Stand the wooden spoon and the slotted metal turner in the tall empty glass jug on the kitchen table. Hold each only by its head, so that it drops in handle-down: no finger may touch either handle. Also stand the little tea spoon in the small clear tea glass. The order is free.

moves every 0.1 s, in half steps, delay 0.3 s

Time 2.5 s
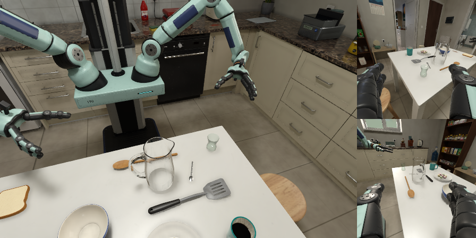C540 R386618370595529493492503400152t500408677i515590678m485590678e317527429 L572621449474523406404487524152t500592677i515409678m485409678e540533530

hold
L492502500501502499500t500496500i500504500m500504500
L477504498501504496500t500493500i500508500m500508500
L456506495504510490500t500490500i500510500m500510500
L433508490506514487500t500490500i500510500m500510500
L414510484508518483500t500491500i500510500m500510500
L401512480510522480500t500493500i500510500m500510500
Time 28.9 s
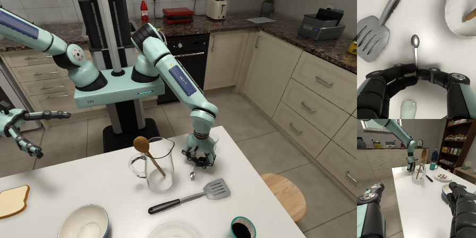C540 R386618370595529493492503400152t500408677i515590678m485590678e317527429 L525669376501600500409501542000t500513658i515491660m485491660e470557434

L528480493501538496500
L529482494500538494500
L525480493501538493500e509494505
L524480495502536491500e504494504
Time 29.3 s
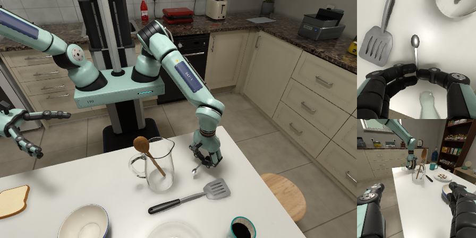C540 R386618370595529493492503400152t500408677i515590678m485590678e317527429 L531664375504600500425503566000t500513658i515491660m485491660e476555436

L524480495501536490500e506490505
L524478495501536490500e506486508
L522478496501536490500e503486508
L518478495501536487500e498482509
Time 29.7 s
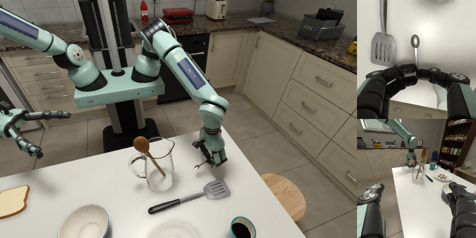C540 R386618370595529493492503400152t500408677i515590678m485590678e317527429 L537660374509600499446505584000t500513658i515491660m485491660e479554437

L517478496501536487500e493480510
L517476496499536486500
L515476498501536484500
L511474499501534482500
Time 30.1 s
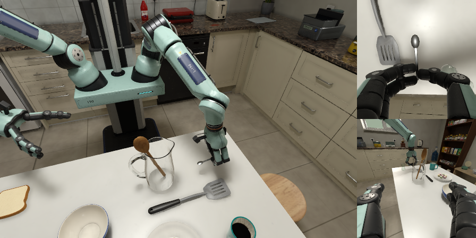C540 R386618370595529493492503400152t500408677i515590678m485590678e317527429 L542655373518598496474509596000t500513658i515491660m485491660e480550439

L510474501499532480500
L509474505498532479500
L507474507498532479500
L506474508498530476500
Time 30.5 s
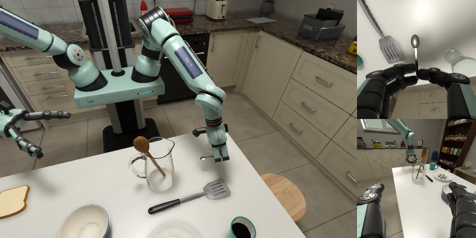C540 R386618370595529493492503400152t500408677i515590678m485590678e317527429 L545650372528595490501510599000t500513658i515491660m485491660e477544442

L503472511496528475500
L501472514495526473500
L501472517494524471500
L498476520493522469500
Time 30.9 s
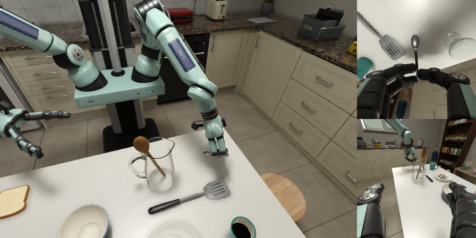C540 R386618370595529493492503400152t500408677i515590678m485590678e317527429 L547645374539590481522511597000t500513658i515491660m485491660e473538446

L498476523491520468500
L497476527489520468500
L496478529489516468500
L494480530487514467500
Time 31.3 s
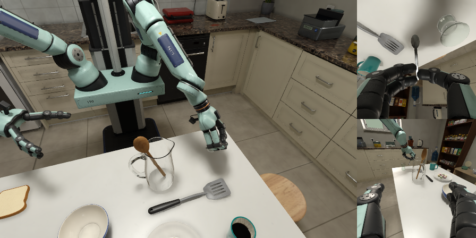C540 R386618370595529493492503400152t500408677i515590678m485590678e317527429 L547639377552579469541509591000t500513658i515491660m485491660e463531450

L493482531486512465500
L493484534484510464500e406554482
L493486537483508465500e410570477
L495488538481506464500
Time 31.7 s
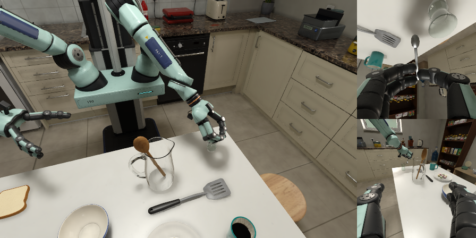C540 R386618370595529493492503400152t500408677i515590678m485590678e317527429 L546634383564562455553505584000t500513658i515491660m485491660e447532451

L492492539480506466500
L492496539479504467500
L493500537480502468500
L494502533482500473500
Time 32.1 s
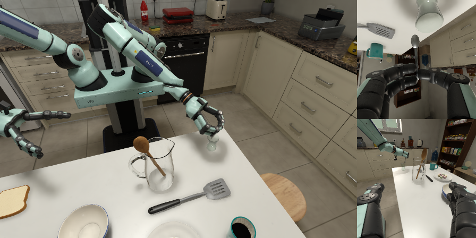C540 R386618370595529493492503400152t500408677i515590678m485590678e317527429 L544630391574536444560502580000t500513658i515491660m485491660e424550446

L497504524486500479500
L498504517489500485500
hold
L500502503
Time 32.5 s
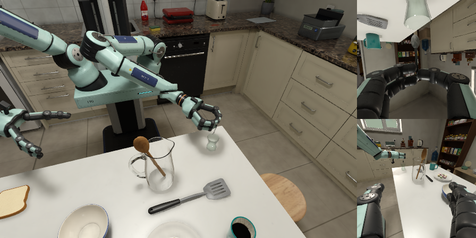C540 R386618370595529493492503400152t500408677i515590678m485590678e317527429 L543629398578514439561500579000t500513658i515491660m485491660e413572442

hold
hold
hold
L501508499
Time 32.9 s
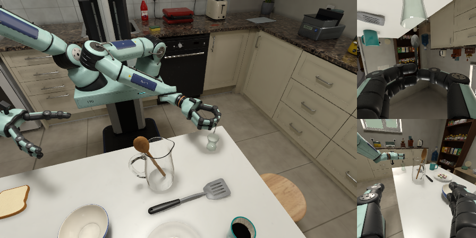C540 R386618370595529493492503400152t500408677i515590678m485590678e317527429 L543629399579510439561500579000t500513658i515491660m485491660e412577442

L503518500
L503530500501500501500
L501540501
L500544500503500503500
L500542500
